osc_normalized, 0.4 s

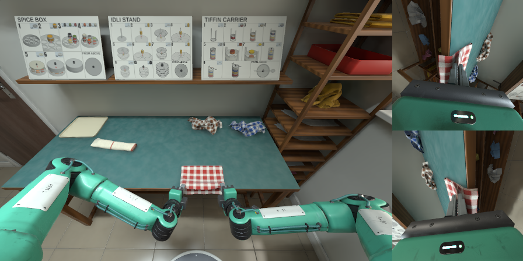R 455 -128 811, 86 10 -50, -50 -4 -87, 3. L 448 63 814, 84 -20 -49, 50 -5 87, 3. Base. Head 0 42. Camera 138 0 1466, 74 0 -67, 0 -100 0

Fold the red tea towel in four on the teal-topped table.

[-0.065, -0.003, -0.058, 0.000, -0.042, 0.001, 0.92, -0.071, -0.005, -0.065, 0.001, -0.042, -0.001, 1.00, 0.000, 0.000, 0.000, 0.000, 0.000]
